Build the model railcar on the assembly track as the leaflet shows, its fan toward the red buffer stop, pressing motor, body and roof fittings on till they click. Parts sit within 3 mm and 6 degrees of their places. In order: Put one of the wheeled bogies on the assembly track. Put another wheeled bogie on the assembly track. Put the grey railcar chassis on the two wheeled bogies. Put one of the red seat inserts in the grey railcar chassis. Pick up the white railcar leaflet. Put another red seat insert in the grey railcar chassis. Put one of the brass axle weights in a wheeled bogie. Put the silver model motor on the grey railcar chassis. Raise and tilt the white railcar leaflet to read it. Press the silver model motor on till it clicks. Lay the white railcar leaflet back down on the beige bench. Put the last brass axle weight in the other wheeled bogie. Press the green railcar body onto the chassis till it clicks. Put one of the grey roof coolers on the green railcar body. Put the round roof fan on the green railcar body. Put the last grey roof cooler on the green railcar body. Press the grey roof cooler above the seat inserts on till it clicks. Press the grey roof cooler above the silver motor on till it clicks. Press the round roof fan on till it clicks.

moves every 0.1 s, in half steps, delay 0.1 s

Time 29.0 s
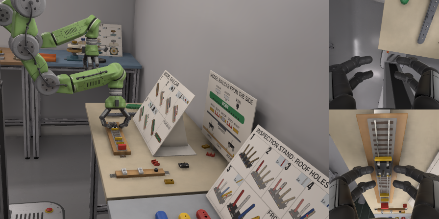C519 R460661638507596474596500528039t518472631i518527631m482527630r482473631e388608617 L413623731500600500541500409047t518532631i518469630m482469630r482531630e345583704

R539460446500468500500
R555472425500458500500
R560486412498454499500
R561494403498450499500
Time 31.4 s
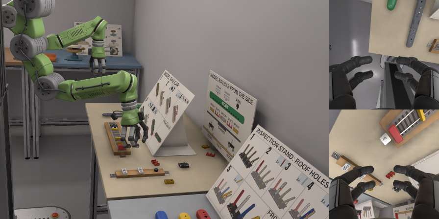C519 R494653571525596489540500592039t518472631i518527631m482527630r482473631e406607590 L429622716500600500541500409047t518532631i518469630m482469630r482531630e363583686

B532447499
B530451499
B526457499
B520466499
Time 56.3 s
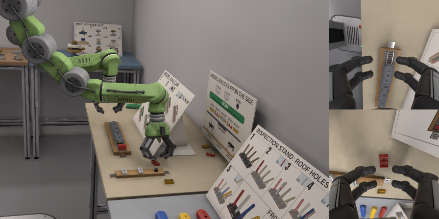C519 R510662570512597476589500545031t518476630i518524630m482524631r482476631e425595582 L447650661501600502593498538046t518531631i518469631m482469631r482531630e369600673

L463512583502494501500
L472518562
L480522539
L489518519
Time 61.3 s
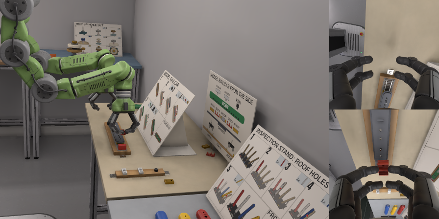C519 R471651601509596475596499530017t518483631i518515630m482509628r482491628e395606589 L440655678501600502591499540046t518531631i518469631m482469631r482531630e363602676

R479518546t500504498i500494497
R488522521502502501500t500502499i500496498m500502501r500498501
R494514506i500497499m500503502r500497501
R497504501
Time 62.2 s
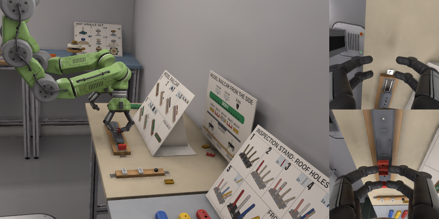C519 R467655609507597475596500526017t518482631i518516631m482511629r482489629e395607591 L440655678501600502591498540046t518531631i518469631m482469631r482531630e363602676

R499500497
hold
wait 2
R500504500497500501500
R502508501
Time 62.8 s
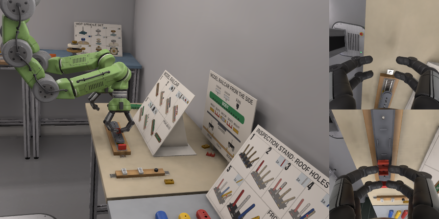C519 R467655609507597475596500526017t518482631i518516631m482511629r482489629e395607591 L440655678501600502591498540046t518531631i518469631m482469631r482531630e363602676

R502510501
R500508500500502500500
R498508499
R498508499500500500500
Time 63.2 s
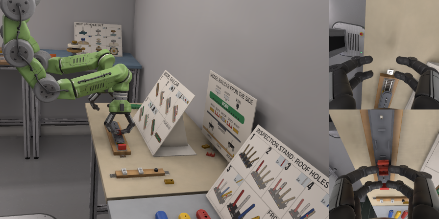C519 R468657609506596474597501526017t518482631i518516631m482511629r482489629e396607591 L440655678501600502591498540046t518531631i518469631m482469631r482531630e363602676

R498508499
R498508499
hold
Ri500496498r500501500
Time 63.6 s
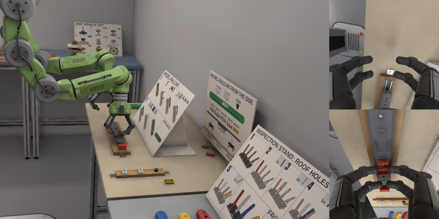C519 R468659609506596474597501526017t518482631i518516631m482511629r482489629e396607591 L440655678501600502591498540046t518531631i518469631m482469631r482531630e363602676

Rt500504498i500494497m500498498r500502499
Ri500493497m500497498r500503499
Rt500505497m500497498r500503498
Ri500492497m500497499r500503499
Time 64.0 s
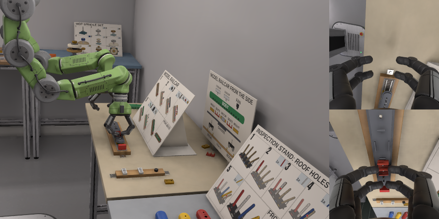C519 R468659609506596474597501526016t518483630i518515630m482509628r482491628e396607591 L440655678501600502591498540046t518531631i518469631m482469631r482531630e363602676

Ri500492496r500502499
hold
Rt500503499i500494498m500501500
Rt500501500i500498500m500501500r500499500
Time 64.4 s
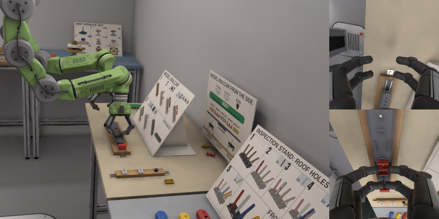C519 R468659609506596474597501526016t518483630i518515630m482507627r482492627e395607591 L440655678501600502591498540046t518531631i518469631m482469631r482531630e363602676

Rt500499500i500501500
Rt500499500m500501500r500498500
Rt500498500i500502500m500502500r500498500
Rt500497500i500503500m500503500r500497500
Rt500494500i500506501m500508501r500492501
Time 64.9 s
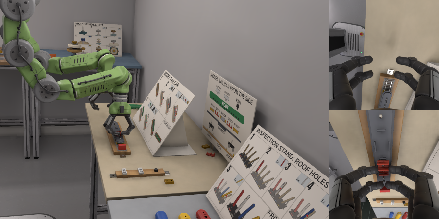C519 R468659609506596474597501526021t518480630i518517630m482510627r482490627e395607591 L440655678501600502591498540046t518531631i518469631m482469631r482531630e363602676

Rt500488501i500513501m500516502r500485502
Rt500486501i500518501m500518503r500483503
Rt500494500i500510500r500487502
R498496499i500503500m500507501 L497496501
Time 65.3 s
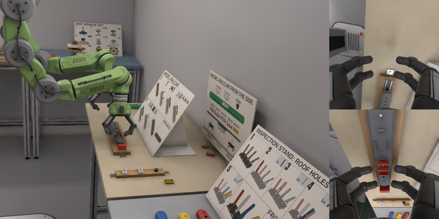C519 R468659609506596474597501526049t518467631i518532631m482527630r482473630e395607591 L440655678501600502591498540046t518531631i518469631m482469631r482531630e363602676

R497482498t500502500r500496500 L497482501
R498466492i500498500 L498462499
R501460466m500501500 L498440499
R500464438 L497424498
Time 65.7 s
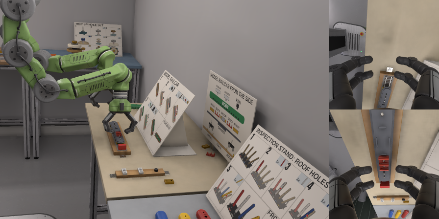C519 R468654606506596474597501526046t518469630i518531631m482530630r482470630e395606590 L440648678501600502591498540046t518531631i518469631m482469631r482531630e363600676

R499476412 L498418499
R500488397 L499424497
R500498393 L498440499
R501504391e492504486 L498456499e507464499
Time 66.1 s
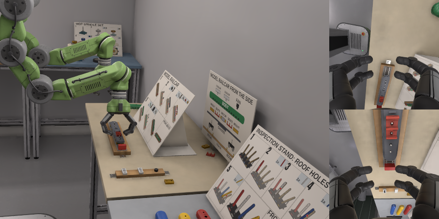C519 R468651586506597475597501526046t518469630i518530631m482530630r482469630e391607585 L440632678501600502591498540046t518531631i518469631m482469631r482531630e365594676

R500504393e488502480 L497478501
R500504393e492500482 L500492500
R500506393e496500482
R500504393
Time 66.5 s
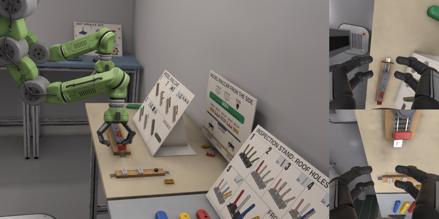C519 R469652563506597475597501526046t518469630i518530631m482530630r482469630e389607580 L440630678501600502591498540046t518531631i518469631m482469631r482531630e366590676

R500504393
R501504395
R501502407
R501502420
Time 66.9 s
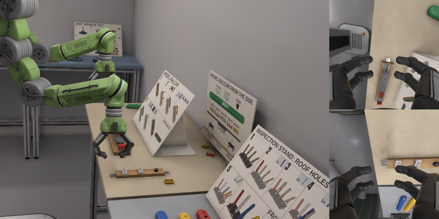C519 R469653542506597475597501526046t518469630i518530631m482530630r482469630e392607576 L440630678501600502591498540046t518531631i518469631m482469631r482531630e366590676

R500502443
R499500461
R497498480
hold
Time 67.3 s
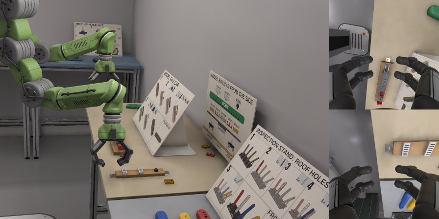C519 R469653533506597474597501526046t518469630i518530631m482530630r482469630e394607574 L440630678501600502591498540046t518531631i518469631m482469631r482531630e366590676

R497498501
hold
hold
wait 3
R498498503
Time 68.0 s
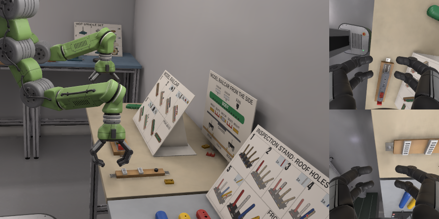C519 R469653532506596474597501526046t518469630i518530631m482530630r482469630e394607574 L440630678501600502591498540046t518531631i518469631m482469631r482531630e366590676

hold
hold
hold
B503498500
B513493500
